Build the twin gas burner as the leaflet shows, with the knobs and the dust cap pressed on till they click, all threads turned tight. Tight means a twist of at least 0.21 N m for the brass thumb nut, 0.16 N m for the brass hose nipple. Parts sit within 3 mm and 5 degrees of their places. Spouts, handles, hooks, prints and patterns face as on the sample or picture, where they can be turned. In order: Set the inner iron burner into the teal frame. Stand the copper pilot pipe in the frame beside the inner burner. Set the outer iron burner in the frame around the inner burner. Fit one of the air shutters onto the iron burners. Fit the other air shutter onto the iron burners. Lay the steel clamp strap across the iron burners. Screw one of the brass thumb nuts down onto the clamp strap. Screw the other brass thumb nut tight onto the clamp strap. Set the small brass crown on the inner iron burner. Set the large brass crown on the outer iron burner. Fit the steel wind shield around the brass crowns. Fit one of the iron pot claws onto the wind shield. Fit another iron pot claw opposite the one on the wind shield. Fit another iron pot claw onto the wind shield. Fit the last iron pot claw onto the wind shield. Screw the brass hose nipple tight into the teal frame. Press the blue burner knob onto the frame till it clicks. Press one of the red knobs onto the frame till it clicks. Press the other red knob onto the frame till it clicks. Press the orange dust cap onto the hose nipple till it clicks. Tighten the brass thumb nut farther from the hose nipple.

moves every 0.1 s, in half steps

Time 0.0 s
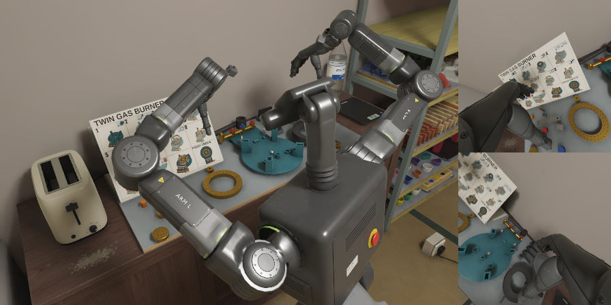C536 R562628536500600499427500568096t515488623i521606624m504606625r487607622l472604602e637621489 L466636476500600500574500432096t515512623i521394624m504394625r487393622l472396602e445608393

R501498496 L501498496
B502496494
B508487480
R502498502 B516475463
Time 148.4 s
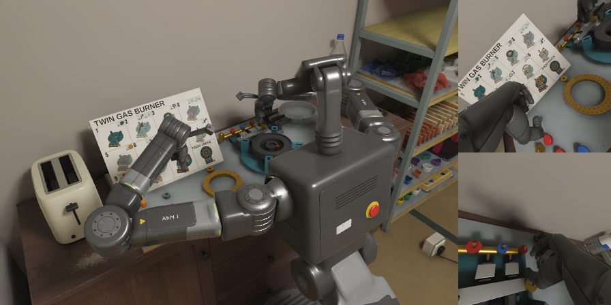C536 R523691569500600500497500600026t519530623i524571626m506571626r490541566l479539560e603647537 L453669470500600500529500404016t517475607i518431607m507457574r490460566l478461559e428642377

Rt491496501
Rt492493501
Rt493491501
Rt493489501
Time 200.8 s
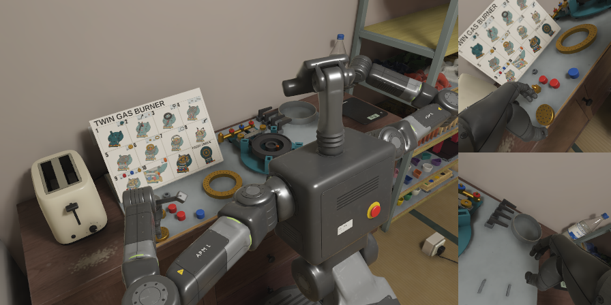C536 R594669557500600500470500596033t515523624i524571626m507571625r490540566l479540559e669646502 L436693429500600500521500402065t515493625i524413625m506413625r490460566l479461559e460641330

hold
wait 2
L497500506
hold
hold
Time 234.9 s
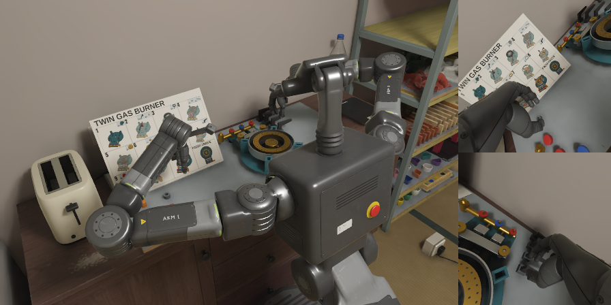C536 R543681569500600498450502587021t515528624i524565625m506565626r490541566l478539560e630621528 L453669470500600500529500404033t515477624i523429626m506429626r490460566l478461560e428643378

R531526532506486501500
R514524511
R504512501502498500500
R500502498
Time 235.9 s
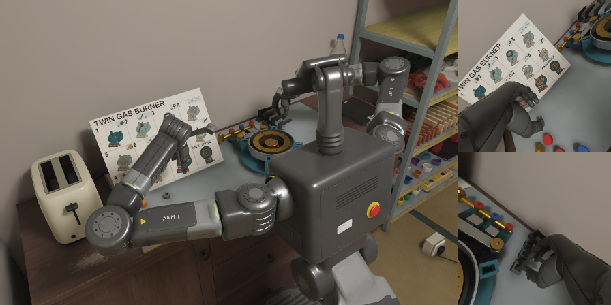C536 R545685572500600500446500584021t515528624i524565625m506565626r490541566l478539560e634625528 L453669470500600500529500404033t515477624i523429626m506429626r490460566l478461560e428643378

R500496498
hold
R500498498
hold
R500504498
R500518498
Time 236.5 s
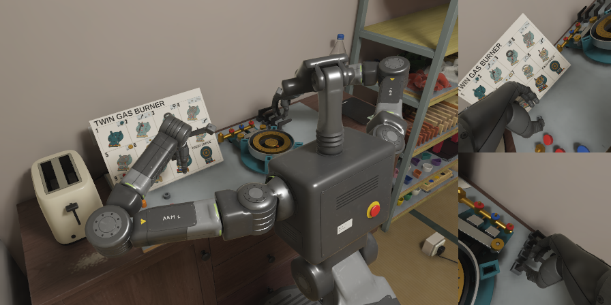C536 R545686572500600500446500584021t515528624i524565625m506565626r490541566l478539560e633625528 L453669470500600500529500404033t515477624i523429626m506429626r490460566l478461560e428643378

R500530498
R502534500
R502532500t500505500i500496500m500494500
R502530498500502500500
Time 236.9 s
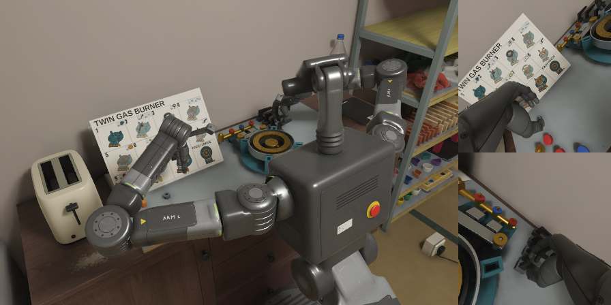C536 R545693572500600500447500585016t515531624i524563625m506562626r490541566l478539560e633627529 L453669470500600500529500404033t515477624i523429626m506429626r490460566l478461560e428643378

R500520498t500505500i500496500m500494499
R500510498t500504500i500496500m500495499
Rt500504500i500496500m500497500
Rt500504500i500496500m500501500
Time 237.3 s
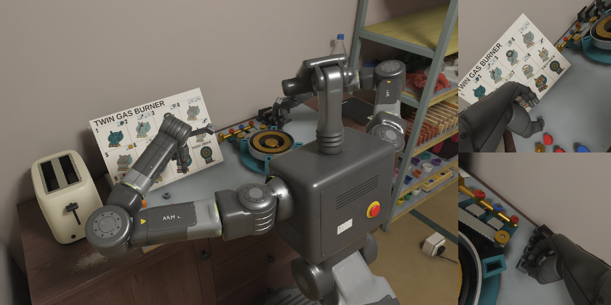C536 R545695572500600500447500585008t515535625i524558625m506558626r490541566l478539560e632629529 L453669470500600500529500404033t515477624i523429626m506429626r490460566l478461560e428643378

Rt500504499i499499500m500498499r500500499
Rt501509496i499498498m499495497r500500497l501501498
R500488498t501513495i498495498m499492497
R500472498i499495498r500500497l501501497
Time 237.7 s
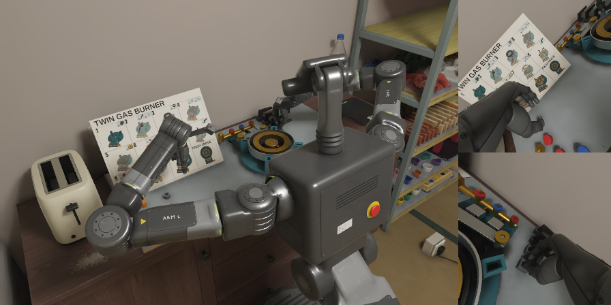C536 R545694572500600500447500585006t515537624i523558625m506557625r490541564l479540558e632629529 L453669470500600500529500404033t515477624i523429626m506429626r490460566l478461560e428643378

R500454500r500500497e501480494
R502450498i499494498r500500497l500500498e503478492
R502462498i499495498r500500497l500500498
R500482498l500500498
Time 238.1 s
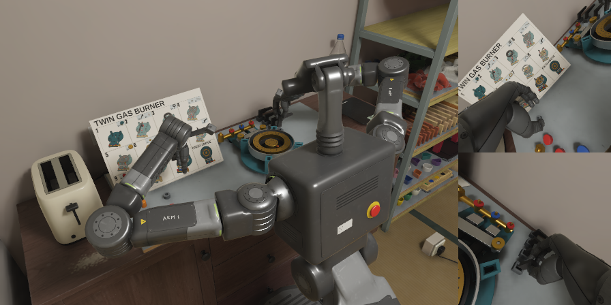C536 R545686572500600500447500585005t515537624i523558625m506557625r490541560l479540555e633625528 L453669470500600500529500404033t515477624i523429626m506429626r490460566l478461560e428643378

R500492500r500501497l500501498
hold
Rr500501498l500501498
R502494498
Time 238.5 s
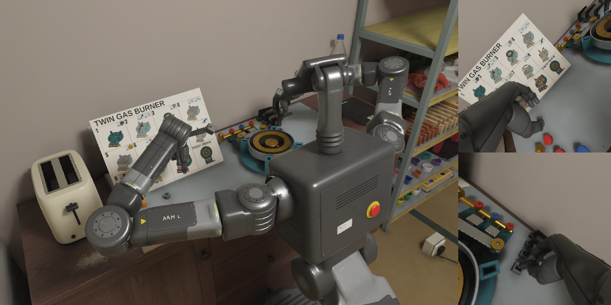C536 R545686572500600500447500585005t515537624i523558625m506557625r490542557l478541552e633625528 L453669470500600500529500404033t515477624i523429626m506429626r490460566l478461560e428643378

R501478496r500501498l500501498
R499458494500498500500
R494434477500492500500
R490422456502484500500
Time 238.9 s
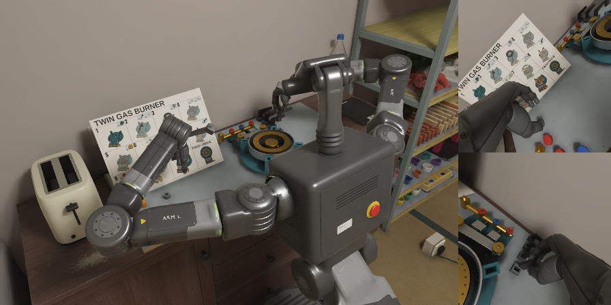C536 R544677569500600500444500583005t515537624i523558625m506557625r490542556l478542551e634623527 L453669470500600500529500404033t515477624i523429626m506429626r490460566l478461560e428643378

R483436426502476500500e509472485
R478460407502470498500
R474480396504466499500
R472488394504464501500
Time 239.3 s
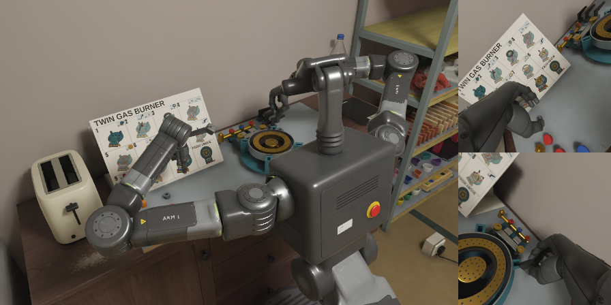C536 R539670550500600503427498569005t515537624i523558625m506557625r490542556l478542551e636619525 L453669470500600500529500404033t515477624i523429626m506429626r490460566l478461560e428643378

R472490396502462500500
R472490394502462500500e490482496
R472492394502464498500
R472492394502464498500t500511496m500493496r499501500
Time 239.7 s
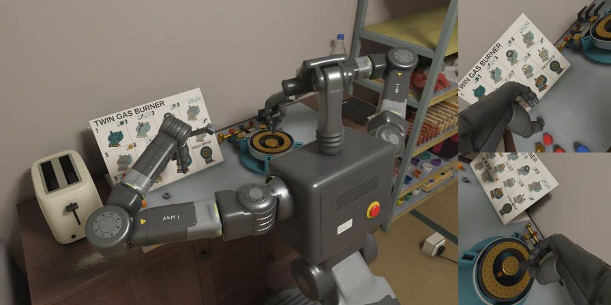C536 R533668528500600505412497547005t515537624i523558625m506557625r490542556l478542551e634616524 L453669470500600500529500404033t515477624i523429626m506429626r490460566l478461560e428643378

R472490392502464498500
R474492394502464498500
R475504400502466498500e459476505
R477518409500470500500e456482507 L502498498
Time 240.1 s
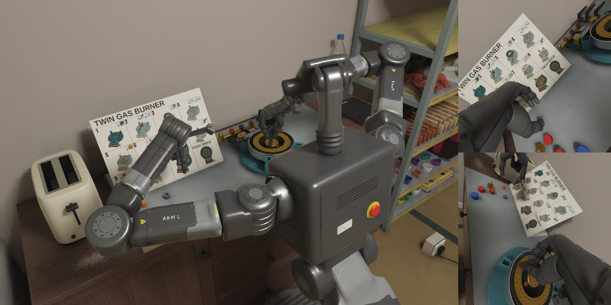C536 R528668507499600507403498524005t515536624i523558624m506556625r490543556l478542551e627611525 L453669470500600500529500404033t515477624i523429626m506429626r490460566l478461560e428643378

R486530441500480500500e464494508
R495536473500490500500
R501524494
R502508498
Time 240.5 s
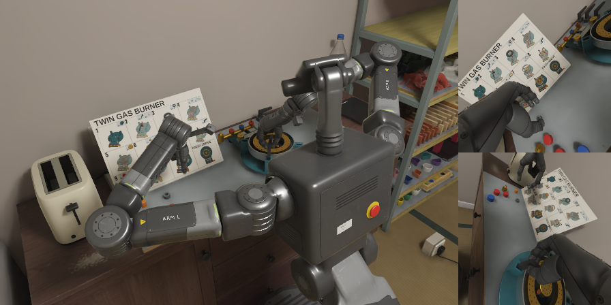C536 R526674502499600507402498517005t515536624i523558624m506556625r490543556l478542551e621611527 L453670470500600500529500404033t515477624i523429626m506429626r490460566l478461560e428643378

hold
R502498498
hold
R502504500t499512496i500496499
R502514500
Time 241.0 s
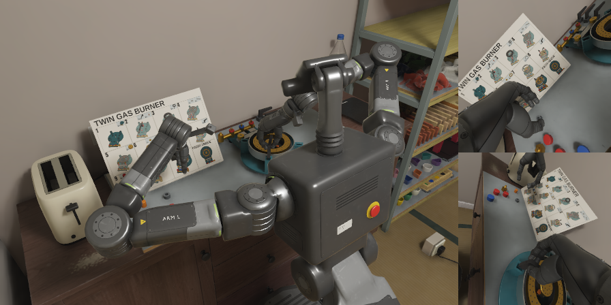C536 R526675502499600507402498517005t515537624i524558625m506557625r490543556l478542551e621612527 L453669470500600500529500404033t515477624i523429626m506429626r490460566l478461560e428643378

R502522500500500498500
R502524500
R502524500
R502526498
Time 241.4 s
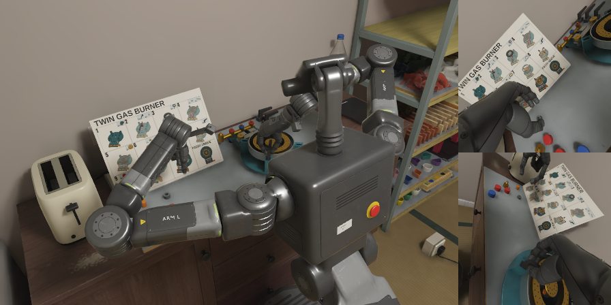C536 R526681502500600507402499517005t514537624i524558625m506557625r490543556l478542551e619614528 L453670470500600500529500404033t515477624i523429626m506429626r490460566l478461560e428643378

R502518498
R502508498
hold
hold
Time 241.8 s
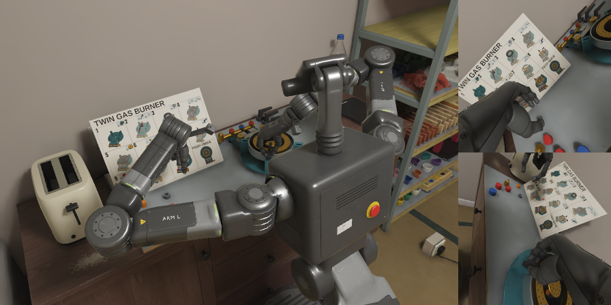C536 R526683502500600507402499517005t514537624i524558625m506557625r490543556l478542551e619616529 L453669470500600500529500404033t515477624i523429626m506429626r490460566l478461560e428643378

hold
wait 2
R504498501
hold
hold
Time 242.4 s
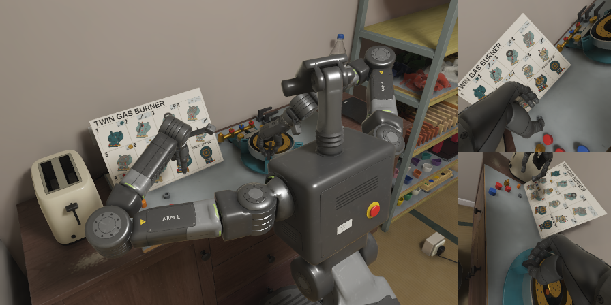C536 R526683502500600507402499517005t514537624i524558625m506557625r490543556l478542551e619616529 L453669470500600500529500404033t515477624i523429626m506429626r490460566l478461560e428643378

R502498500
hold
Rt500508497i499497499m500494497
R502498498500502500500t500503499i500499500m500498499
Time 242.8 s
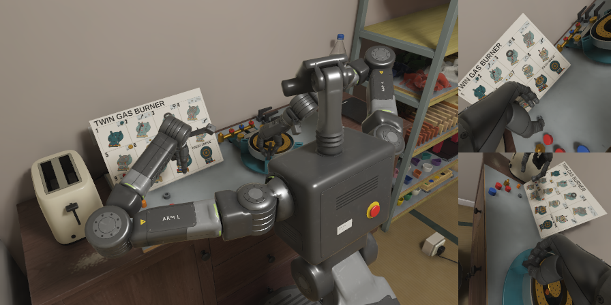C536 R526683502500600507402499517006t515536624i524558625m507557625r490543556l478542551e619616529 L453669470500600500529500404033t515477624i523429626m506429626r490460566l478461560e428643378

Rt500499500i500501500m500501500
Rt500499500i500501500m500501500
R502496500t500498500i500502500m500502500
R502486500t500498500i500503500m500502500e505488495
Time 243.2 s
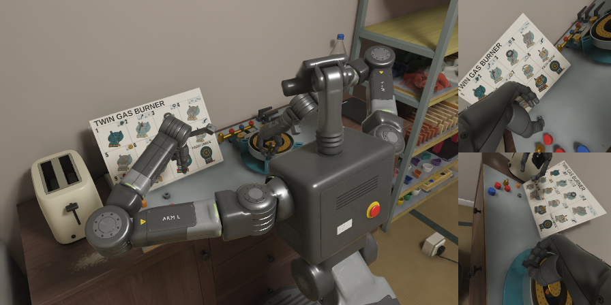C536 R526683502500600507402499518010t514534624i524560625m507559625r490543556l478542551e619616529 L453670470500600500529500404033t515477624i523429626m506429626r490460566l478461560e428643378

R502472498t500497500i500503500m500503500e508478489
R502464498t500497500m500504500r500498504l500498503
R502466498500498500500i500502500r500499503l500499503
R502478498t501498500r500498507l501498506
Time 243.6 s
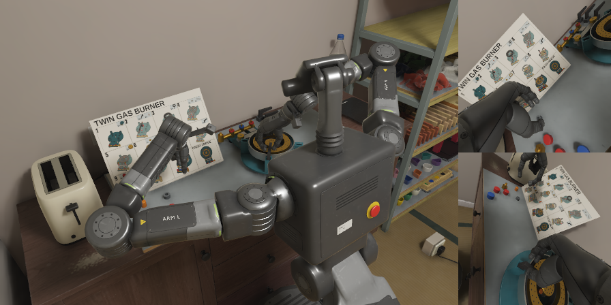C536 R526676502500600507402499517017t514531624i524563625m507563625r490542559l478541554e620612527 L453669470500600500529500404033t515477624i523429626m506429626r490460566l478461560e428643378

Rl501500503
Rr500500504l500500503
Rr500500502l500500502
Rr500500502
R504488503t500498500i500502500m500502500
